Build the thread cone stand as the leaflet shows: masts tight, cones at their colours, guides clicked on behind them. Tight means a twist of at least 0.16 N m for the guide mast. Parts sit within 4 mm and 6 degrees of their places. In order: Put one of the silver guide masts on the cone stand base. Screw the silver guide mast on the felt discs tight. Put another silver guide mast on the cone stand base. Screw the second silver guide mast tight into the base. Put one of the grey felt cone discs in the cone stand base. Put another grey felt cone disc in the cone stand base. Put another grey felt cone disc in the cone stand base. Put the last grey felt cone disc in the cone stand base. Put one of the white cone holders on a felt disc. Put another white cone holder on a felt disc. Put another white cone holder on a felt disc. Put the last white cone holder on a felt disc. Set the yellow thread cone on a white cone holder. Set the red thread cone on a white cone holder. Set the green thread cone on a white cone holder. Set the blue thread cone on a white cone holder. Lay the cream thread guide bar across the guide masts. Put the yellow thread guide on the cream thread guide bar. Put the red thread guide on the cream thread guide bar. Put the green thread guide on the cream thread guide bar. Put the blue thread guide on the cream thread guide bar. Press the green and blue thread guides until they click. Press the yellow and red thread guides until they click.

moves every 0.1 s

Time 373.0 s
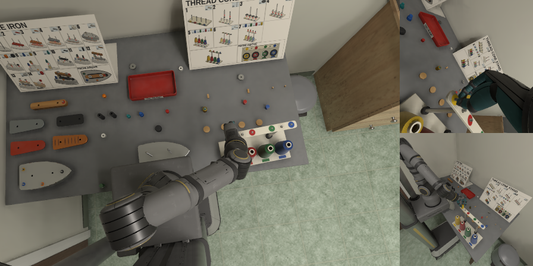C579 R528719292525596508479497598003t513529604i517540604m502550606e468630233

Rt500510497
R501500500
hold
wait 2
R500500501499500503500t499510497i500499500
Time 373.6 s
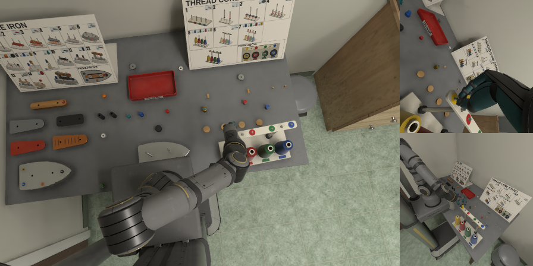C579 R528719292528595511479495598003t513529604i517541604m502550606e467630231

R499500501498500507500
R498500501496500509500
R498500500496500510500
R498500500495500510500
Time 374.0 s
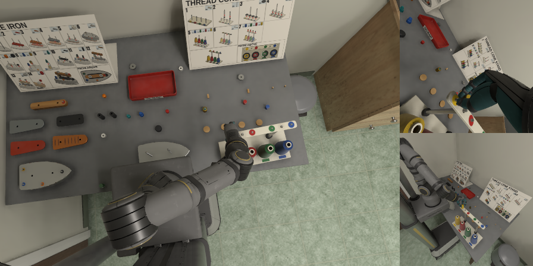C579 R528719292522597508479496598003t513530604i518541604m502550606e469630234

R498500500496500510500t498509497m502491496
R499500501497500507500
hold
hold
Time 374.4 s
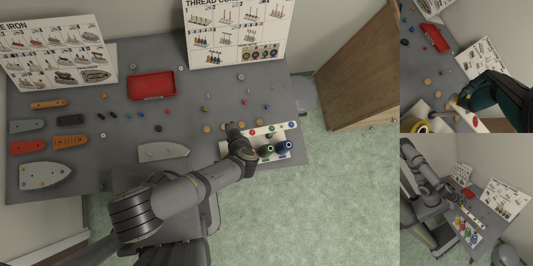C579 R527719291512599504479498598003t513529604i518541604m503550606e471629236

hold
R500500501500500501500
R500501501500500504500
R500501501501500506500
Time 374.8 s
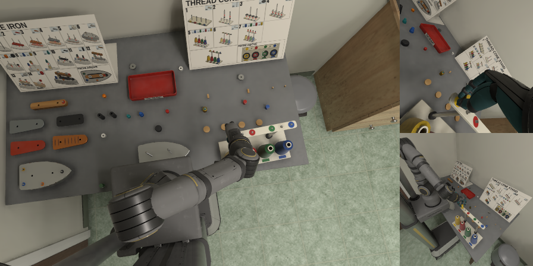C579 R527719291511599504479498598004t513529604i518541604m504550606e472629237

R501503501m500490495
R501505501
R500507501500500501500
R500506501
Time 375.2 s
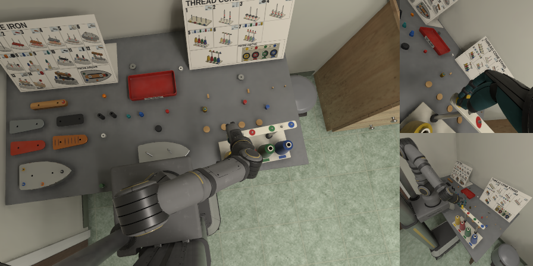C579 R527720292506600505479497598003t513529604i518541604m502550606e474629239

hold
hold
Rt498511497
Rm502490495
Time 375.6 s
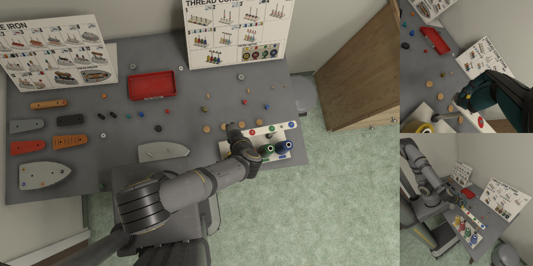C579 R527721291506600505480497598003t513529604i518541604m502550606e475629240

Rt498511496
Rt499507498m501493497
R500499501t500501499i500501500m499499499
Rt500499500m499500500
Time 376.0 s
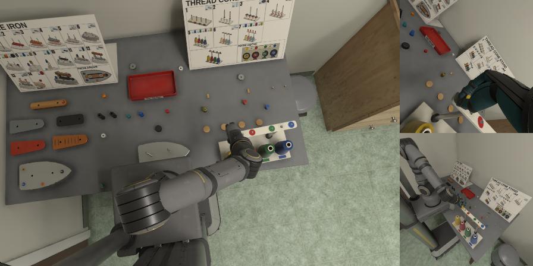C579 R527721291506600505480497598004t512528605i518540604m503551606e475629240

Rt500499500i500502500m499501500
Rt500498500i500503500m500502500
Rt500498500i500504501
Rt501493500i500513501m500507499
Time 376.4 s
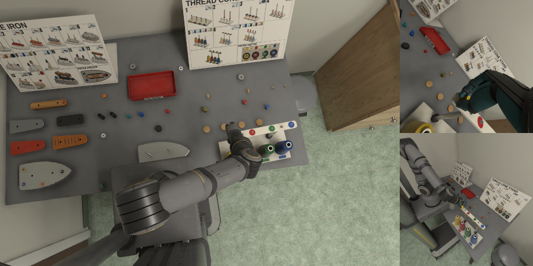C579 R527721292506600505479497598009t512526605i518543604m503553606e474629240

Rt501489500i500518501m500511499
Rt500492500m501508500
hold
Ri500504500m501501500
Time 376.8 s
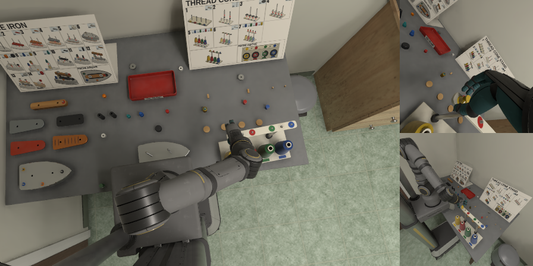C579 R527721292506600505480497598031t513517605i518560605m503562606e474629240

Rt500499500
R500490501
R500476501500499500500
R504468510499494501500
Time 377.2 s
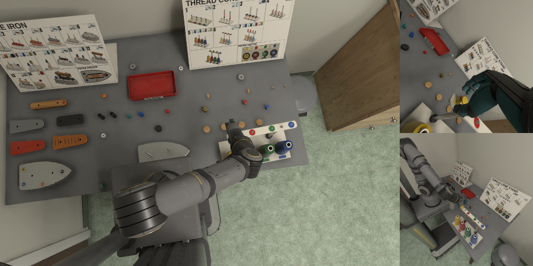C579 R527717292506600505479497598033t512517605i518562605m504562605e473629238

R509469524499487501500
R515484541498481502500
R520502553499480502500
R522518560499480501500
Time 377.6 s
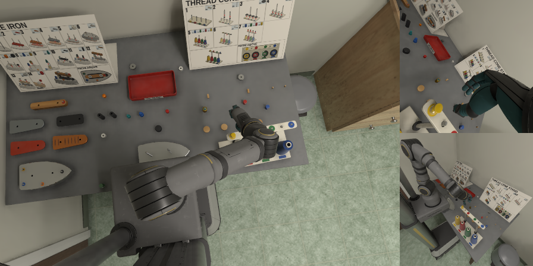C579 R531712304503600504461498592033t512516605i518562605m504562605e479629246

R524528562499482501500
R524535561499482501500
R525539559500483501500
R525544555500482500500
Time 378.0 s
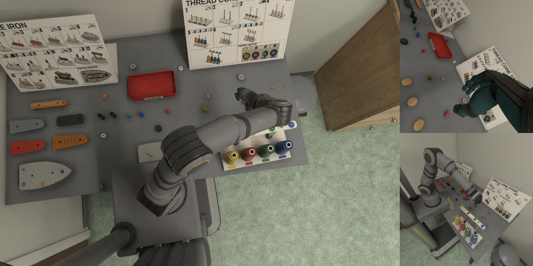C579 R539723323501600502443499582033t512516605i518562605m504562605e494637267

R525548550500480500500
R523555541499479500500
R520561532499478500500
R515565521499480500500
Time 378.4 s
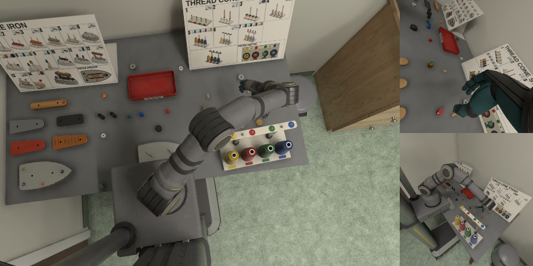C579 R546740336500600501426500567033t512516605i518562605m504562605e507655282

R510566512500482500500
R505560505500487500500
R502552502500491500500
R501537500500495500500
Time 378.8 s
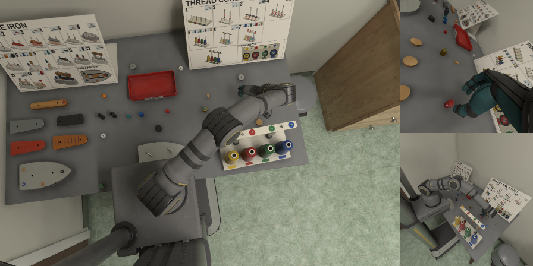C579 R548759338499600500416499555033t512516605i518562605m504562605e515672288

R500521500
hold
hold
hold
R500500500
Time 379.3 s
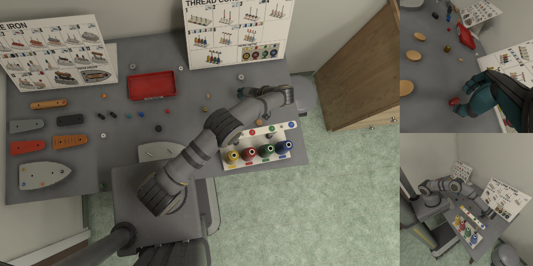C579 R548763338499600500416499554033t512516605i518562605m504562605e516676288

hold
hold
hold
R500500499
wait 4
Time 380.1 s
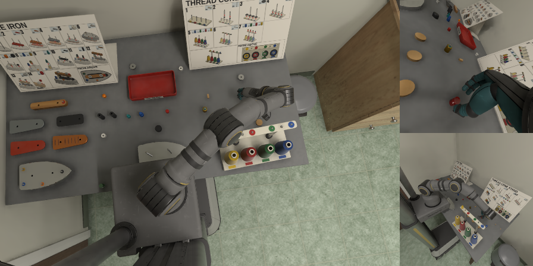C579 R548763338499600500416499554033t512516605i518562605m504562605e517676288

R499505501
R499511501
R499516501
R499517500
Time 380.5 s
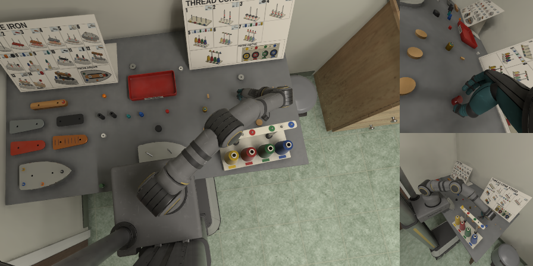C579 R548766338499600500416499554033t512516605i518562605m504562605e517678289

R499515500
R500512500t500504500i500498500m500497500
R500508500t500506500i500496500m500495500
R500505500t500506500i500496500m500495500
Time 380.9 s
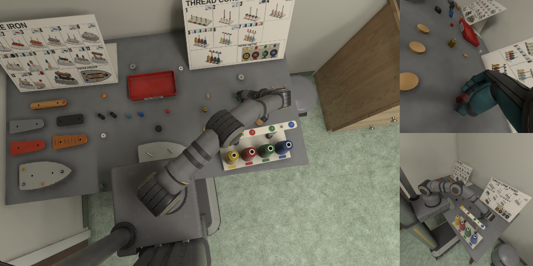C579 R548770338499600500416499554026t513520605i518560605m504559605e518681289

Rt500506500i500496500m500495500
Rt500505500i500496500m500495500
Rt500505500i500496500m500495500
Rt500505500i500496500m500495500
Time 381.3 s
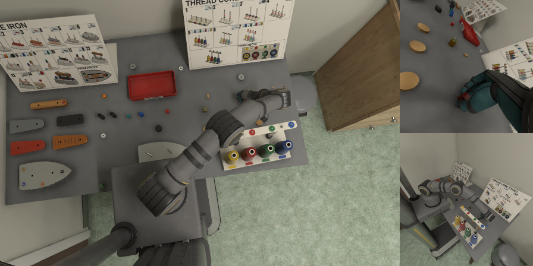C579 R548770338499600500416499554015t513526605i518555605m504553605e518681289

Rt500505500i500496500m500495500
Rt500505500i500496500m500495500
Rt500500499i500495500m500500499
Rt500504499i500499500m500498499
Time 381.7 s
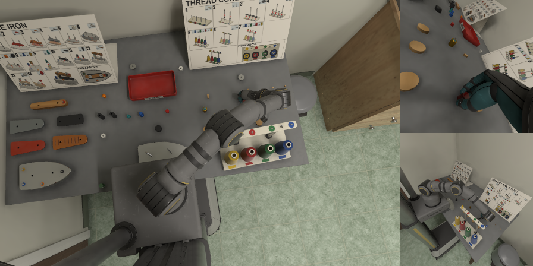C579 R548770338499600500416499554011t513527605i518551606m504551606e518681289

Rt501511496i500496498m500496498
Rt502517494i499493497m500494498
Rt501513496i499494498
Rm500495498
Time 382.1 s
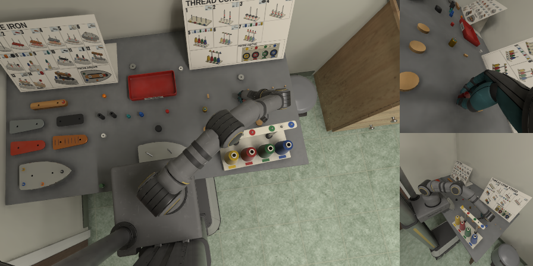C579 R548770338499600500416499554008t513530604i517552605m503551605e518681289

Ri500493498
hold
hold
R500498500
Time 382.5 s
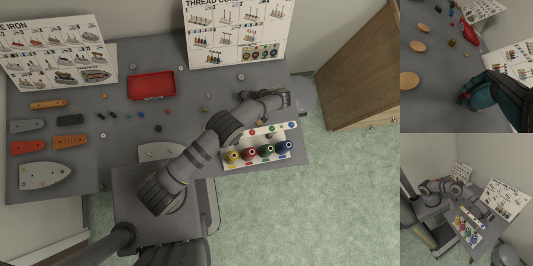C579 R548770338499600500416499554008t513530604i518552605m503551605e518681289

R500497500
R500494500
R500491500
R499484501500502500500
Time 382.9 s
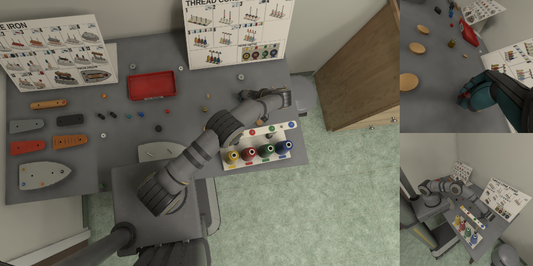C579 R548769338499600500416499554008t513530604i518552605m503551605e518680289

R499476501500505500500
R499463502500511500500
R499451503500516500500t499511497
R499444501500520500500t499512496m501494498
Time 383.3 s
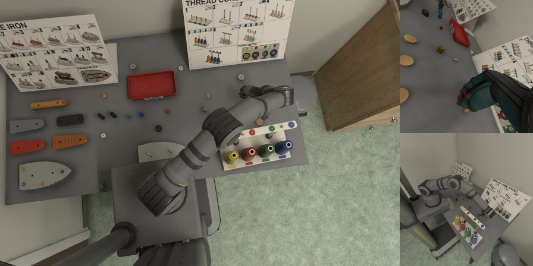C579 R548757338500600500423499564008t513530605i518552605m503551605e515671287

R498444498500522500500t500513495i499492497
R497447490500523501500t501515494i499491496m501493497
R497450483500523501500t501516494e474454480
R497453472500523501500i500491497
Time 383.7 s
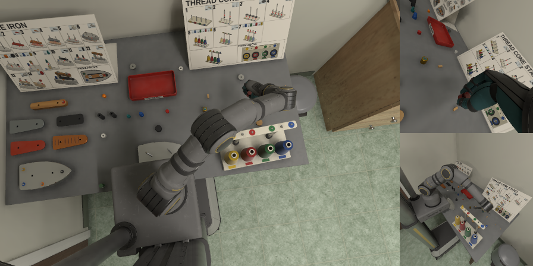C579 R547740335500600501442499581008t513530604i517551604m504551606e509655281

R497455463499523500500
R497458454499522500500
R497461447499522501500
R497466442500521501500
